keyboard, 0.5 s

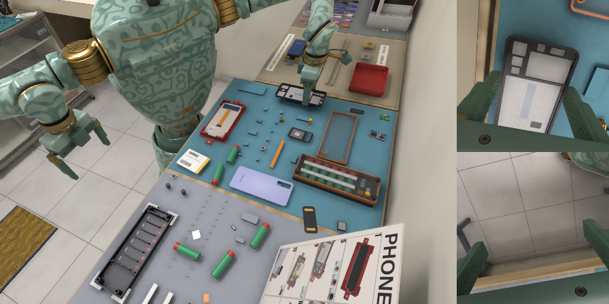R -410 510 425, 0 100 1, 42 -1 91, 110. L 218 569 695, 1 100 0, -45 1 -90, 72. Base. Camera 610, -7 77 63, 100 9 0

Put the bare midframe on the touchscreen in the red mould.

L> a96 r17 s29 e28 x6
